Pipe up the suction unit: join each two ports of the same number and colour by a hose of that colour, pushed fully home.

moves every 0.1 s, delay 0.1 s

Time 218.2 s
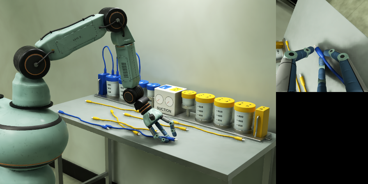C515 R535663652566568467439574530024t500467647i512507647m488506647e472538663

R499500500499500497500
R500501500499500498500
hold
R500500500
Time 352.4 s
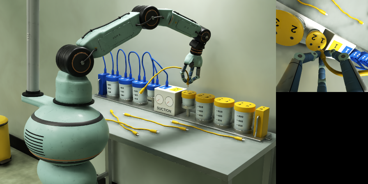C515 R566619736482597516432476569007t500489644i511508645m491505644e507536678

Rt500523485i469481474m529484475
R500500500
hold
hold
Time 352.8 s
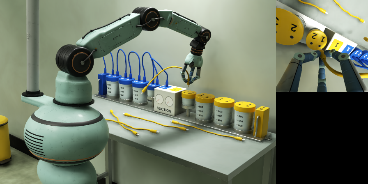C515 R566619736482597516433476570008t500488644i512508645m491505644e508536679

hold
hold
hold
hold
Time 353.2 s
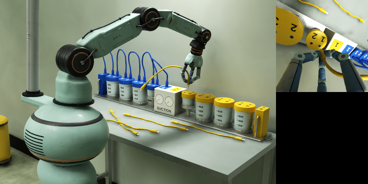C515 R566619736482597516433476570008t500488644i512508645m491505644e508536679

hold
hold
hold
R500503499499501500500
